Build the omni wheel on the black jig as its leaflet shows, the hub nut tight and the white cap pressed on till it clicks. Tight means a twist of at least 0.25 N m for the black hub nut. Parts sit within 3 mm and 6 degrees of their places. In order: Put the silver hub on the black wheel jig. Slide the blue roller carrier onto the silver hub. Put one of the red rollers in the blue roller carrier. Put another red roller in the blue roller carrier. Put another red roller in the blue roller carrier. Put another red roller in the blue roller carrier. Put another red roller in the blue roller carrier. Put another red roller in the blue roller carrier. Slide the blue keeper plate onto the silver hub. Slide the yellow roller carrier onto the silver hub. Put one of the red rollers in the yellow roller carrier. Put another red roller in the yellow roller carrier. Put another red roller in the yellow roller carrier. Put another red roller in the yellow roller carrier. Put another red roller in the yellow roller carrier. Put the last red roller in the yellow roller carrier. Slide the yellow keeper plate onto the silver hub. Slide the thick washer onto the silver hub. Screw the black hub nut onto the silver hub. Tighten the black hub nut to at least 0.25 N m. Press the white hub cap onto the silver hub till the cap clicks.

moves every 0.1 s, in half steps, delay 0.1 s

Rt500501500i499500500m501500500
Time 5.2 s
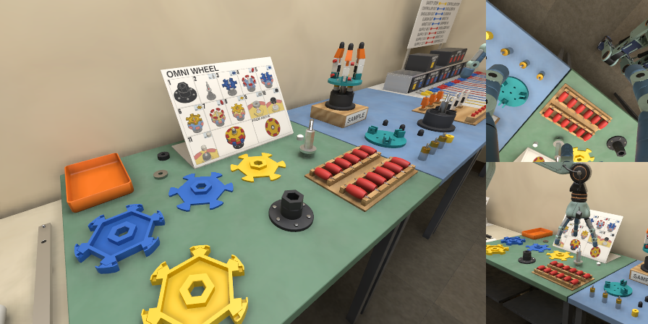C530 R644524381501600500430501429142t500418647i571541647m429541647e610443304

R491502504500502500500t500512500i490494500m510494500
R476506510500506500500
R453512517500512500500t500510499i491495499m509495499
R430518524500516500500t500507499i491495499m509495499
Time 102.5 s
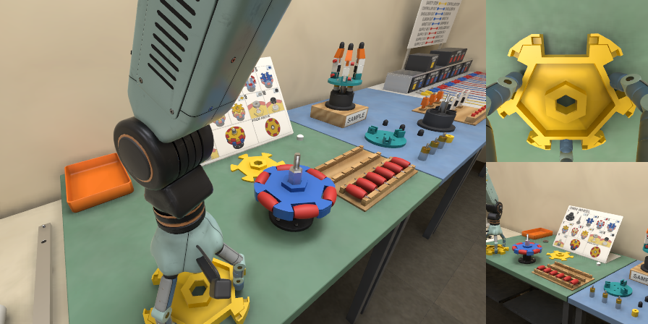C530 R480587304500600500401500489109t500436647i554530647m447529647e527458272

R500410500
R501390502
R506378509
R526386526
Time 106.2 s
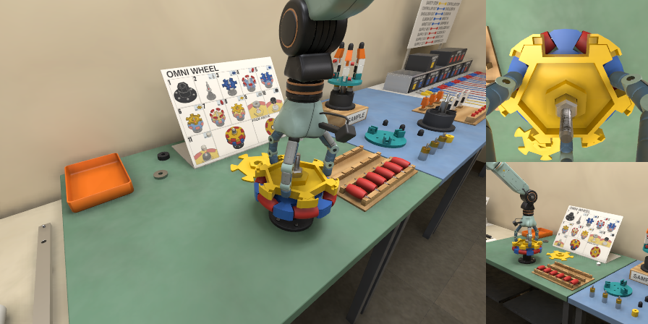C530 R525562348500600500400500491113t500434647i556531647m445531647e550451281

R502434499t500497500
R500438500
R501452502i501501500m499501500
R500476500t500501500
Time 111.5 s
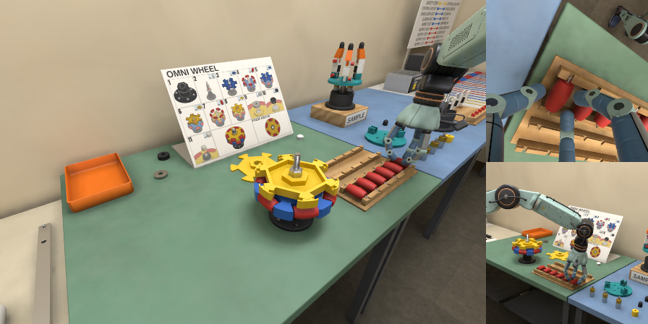C530 R610583392486598490420483442032t500463647i515509647m485509646e593494320

hold
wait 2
Rt500502501i498499500m502499500
hold
hold
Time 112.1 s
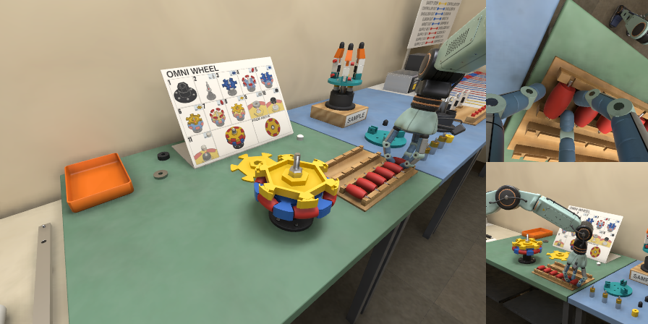C530 R609585392486599490420483442031t500463647i515509647m485508646e593494321

Rt500503500i498499500m502499500
Rt500503500
Rt500503500i498499500m502499500
Rt500503500i498499500
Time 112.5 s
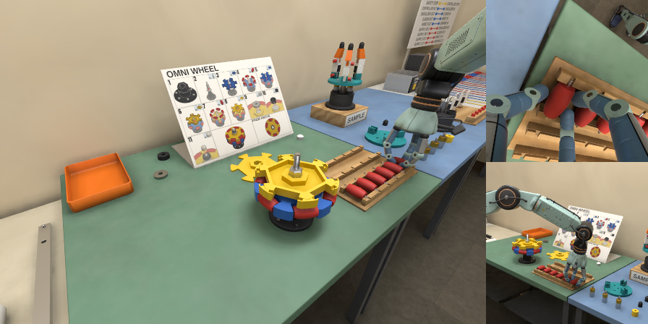C530 R609585392486599490420483442026t500467647i513507647m488507647e593494321

Rt500503500i498499500m502499500
Rt500503500i498499500
Ri498498499
Rt500503500i498497499m501498500
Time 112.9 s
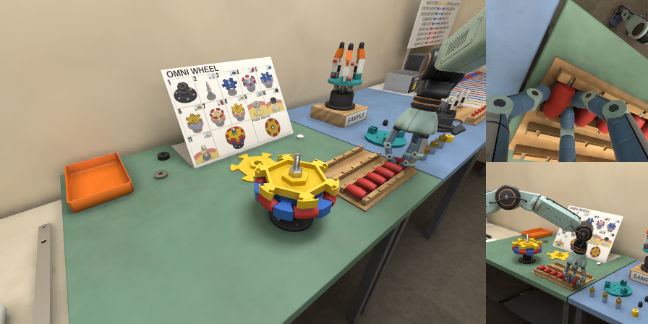C530 R609585392486599490420483442023t500469648i511507647m489507647e593494321

hold
R500498500t500503500i498496499m501497500
R500482500t500504499m502497499
R500462500t500506499i497496498
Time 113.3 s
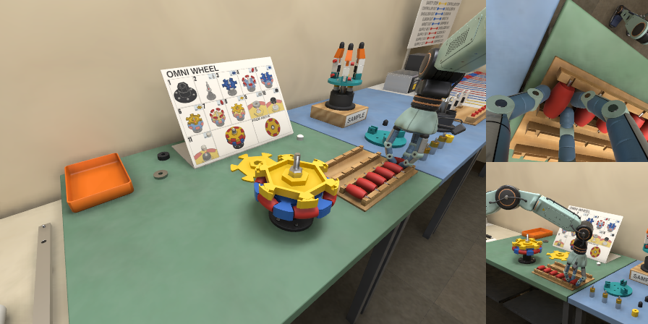C530 R609584392486599490420483442022t500469649i511506647m489506648e593494321

R499438498t500507498i498497498m503497498
R493424492
R465432467505494496500
R437448439512488493500
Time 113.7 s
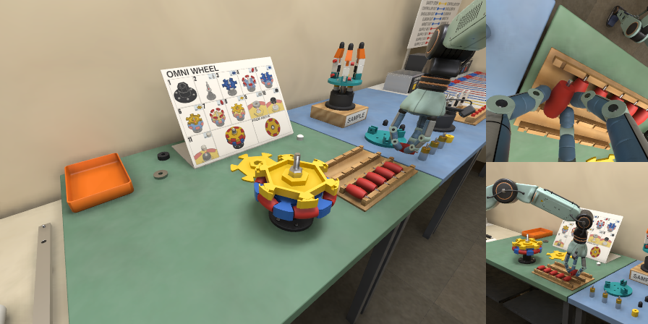C530 R607570389487599492421485441021t500470648i511506647m489506647e589482315

R417462419516486491500
R413476412515486490500
R413482412514484488500
R408482412514484488500
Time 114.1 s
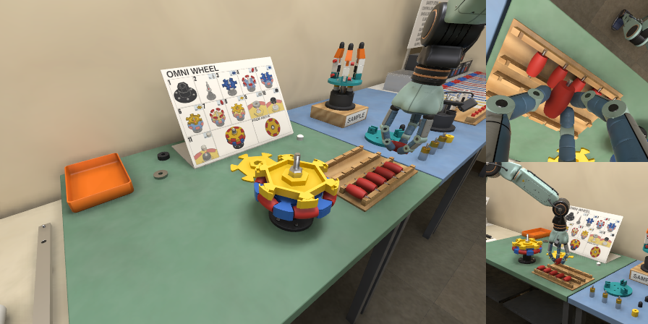C530 R591564374494600502426497432021t500470648i511506647m489506647e578463301

R407484415513484490500
R404484418513484488500
R403484427513486488500
R399484431513486488500
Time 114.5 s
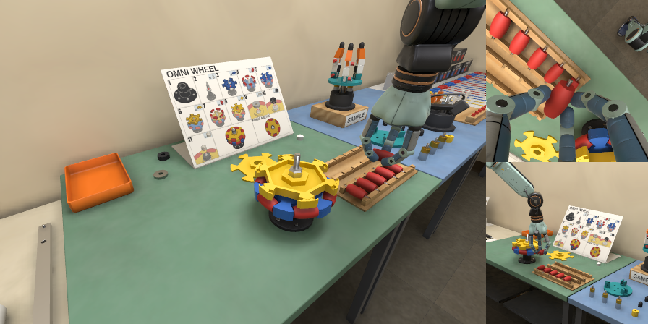C530 R570560357502599513435512425021t500470648i511506647m489506647e565448281

R395484433512484487500
R395484437512484487500
R390486443512484487500
R390486447512484487500
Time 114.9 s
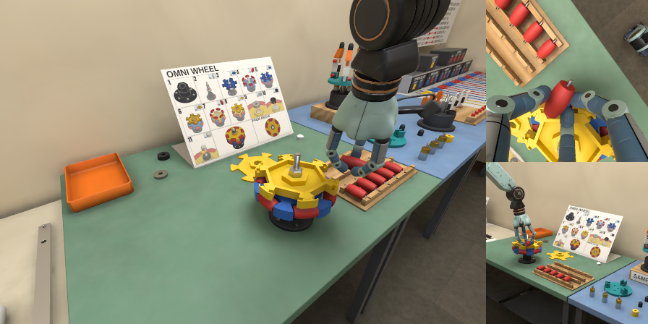C530 R548557343510596524446526420021t500470648i511506647m489506647e559441264

R388486448512484487500
R392488451512486487500
R405500457510488487500
R428516467507492491500
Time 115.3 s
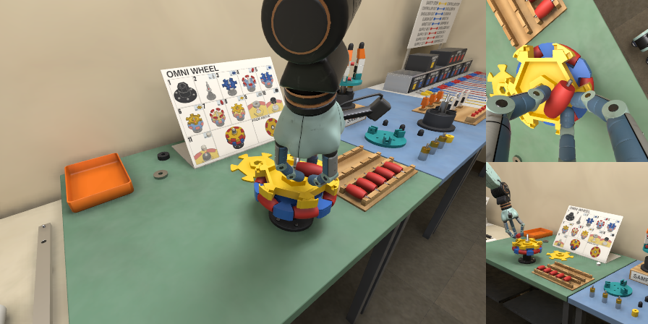C530 R524554332517592535459539418021t500470648i511506647m489506647e555440258

R463528483503496497500
R490532496
R500522500
hold
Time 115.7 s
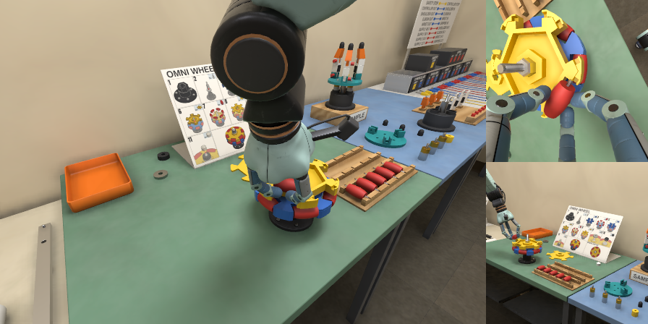C530 R517559329519590538463543417021t500470648i511506647m489506647e550442260

hold
hold
R498500501502500504500
R498502501502500506500
R498508501
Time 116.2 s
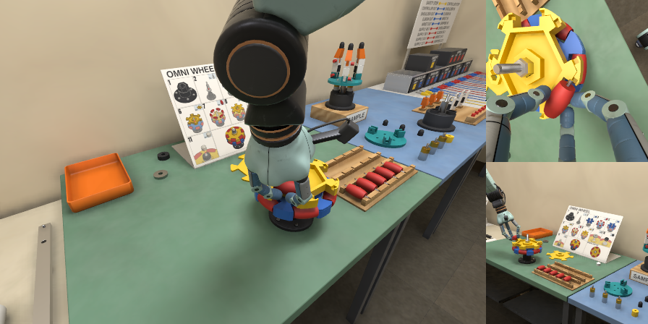C530 R517560329518591538462542418021t500470648i511506647m489506647e550443261

R500512500
R500514500
R500512500
R500510500
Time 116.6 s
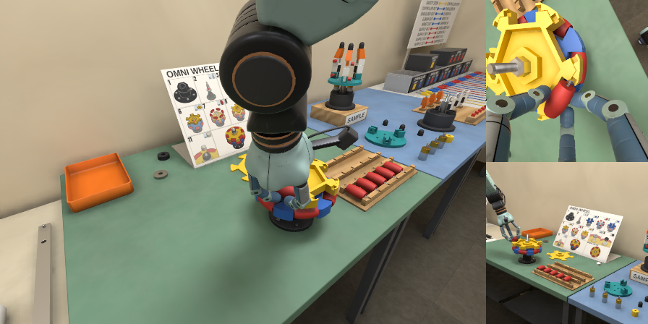C530 R516562329517591539462542418021t500470648i511506647m489506647e549443262

R500508500
hold
hold
hold
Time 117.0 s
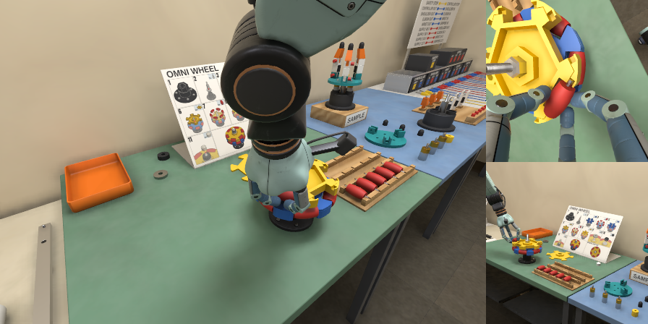C530 R516564329517591539462542418021t500470648i511506647m489506647e548444262

R500500500501500502500
R500502500
hold
hold
hold
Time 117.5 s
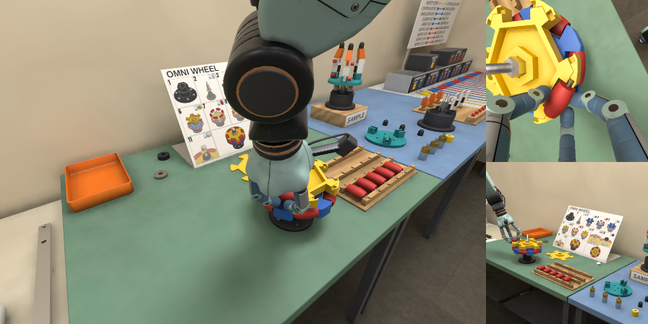C530 R516564329516591539461542418021t500470648i511506647m489506647e548444262

Rt500498499i502501500m498501500
hold
Rt500498499
Rt500497500i502501500m498501500
Rt500495500i502501500m498501500
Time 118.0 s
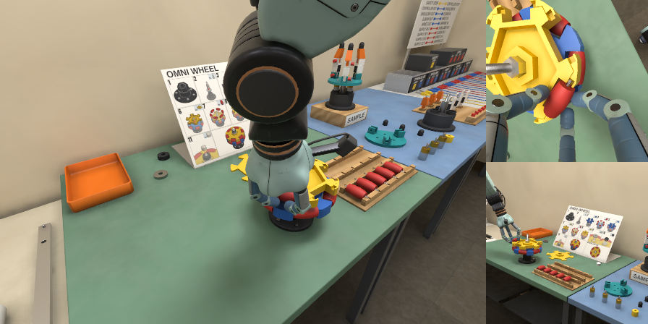C530 R516564329516591539461542418025t500467647i513507647m488507647e548444262

Rt500495500
Rt500495500
Rt500495500
Rt500498500
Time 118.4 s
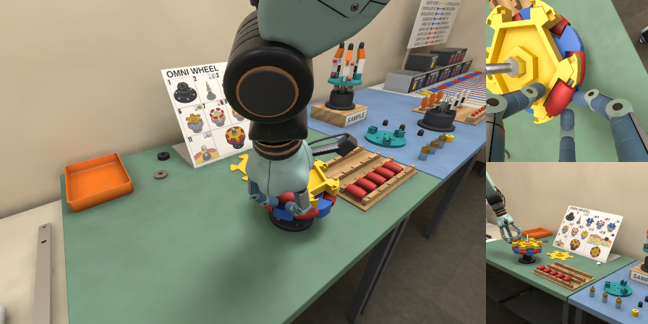C530 R516564329516591539461542418031t500462647i514508647m486508647e548444262

Rt500501500
hold
Rm499500500
R499498498t500501499
R497490493t500501499
R495480487
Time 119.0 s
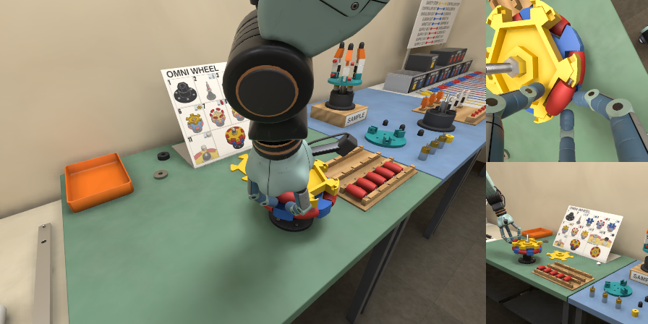C530 R516563329516591539461542418032t500462647i514508647m485509647e548444262

R497458488
R507444497498502501500
R544454519494506507500m500500499
R585476539490510513500
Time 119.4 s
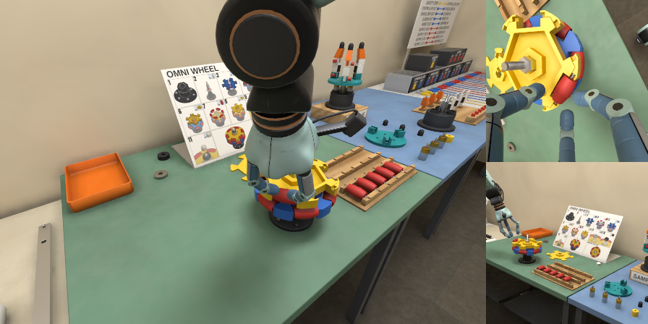C530 R519554328515592537459540418032t500462646i514508647m485509647e555440256

R606490550486514514500
R610496553486516514500
R609498555486516514500
R609498555486516512500
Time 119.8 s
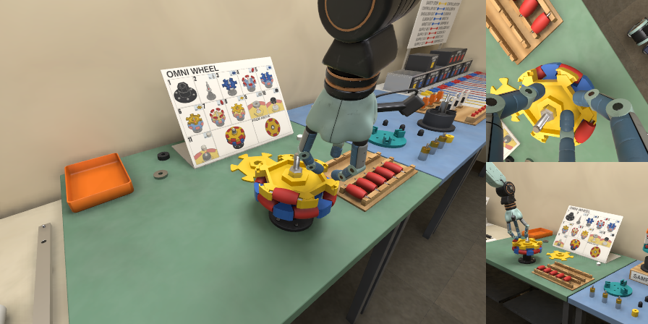C530 R540552338508596527448527419032t500462646i515508647m485508646e559439256

R607500560486516512500
R604500564486516512500
R601500569483516511500
R599500574483514511500
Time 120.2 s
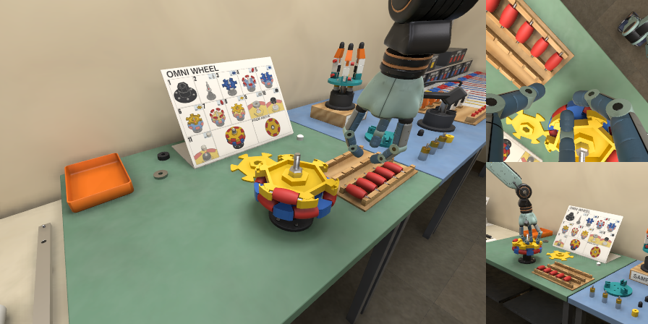C530 R563552351501599515436512424032t500462646i515508647m485508646e562442266

R593502579485514510500
R590502582484516509500
R588500585484516509500
R587504588484516509500
